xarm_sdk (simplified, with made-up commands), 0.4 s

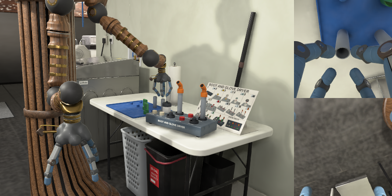R 301 -600 92, 0 0 -100, 42 91 0, 195, tips 0 -110 179, 109 0 179, 0 109 179, -109 0 179. L 472 662 143, 8 7 -99, -100 0 -8, 44, tips 0 32 179, 32 0 178, 0 -31 178, -32 0 179. Base. Camera 720 -1440 547, -17 96 -20, 98 18 2
right.set_servo_cartesian([301.1, -599.9, 92.0, 179.9, 0.0, 155.1])
right.set_gripper_position(850)
right.move_thumb(0.0, -109.6, 178.9)
right.move_index(109.4, 0.0, 179.0)
right.move_middle(0.0, 109.4, 179.0)
right.move_ring(-109.4, 0.0, 179.0)
left.set_servo_cartesian([472.0, 662.2, 142.8, -175.6, 4.2, -89.7])
left.set_gripper_position(190)
left.move_thumb(0.0, 32.0, 178.8)
left.move_index(31.6, -0.1, 178.4)
left.move_middle(0.3, -31.4, 178.5)
left.move_ring(-31.8, -0.2, 178.8)
base.move(0.0, 0.0, 0.0)

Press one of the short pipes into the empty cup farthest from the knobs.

right.set_servo_cartesian([301.0, -599.9, 92.0, 179.9, 0.0, 155.1])
left.set_servo_cartesian([472.6, 661.6, 125.3, -175.8, 4.3, -90.2])
left.set_gripper_position(192)
left.move_index(32.2, -0.1, 178.5)
left.move_middle(0.3, -31.7, 178.6)
left.move_ring(-31.7, -0.2, 178.5)
base.move(0.1, 0.1, 0.0)
